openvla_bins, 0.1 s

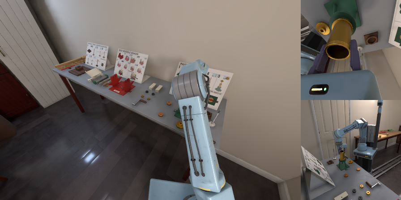R 276 -33 748, 0 76 65, 63 -51 59, 48. Base. Camera 642, 0 -76 -65

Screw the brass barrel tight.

130 130 126 128 154 150 136 128 128 128
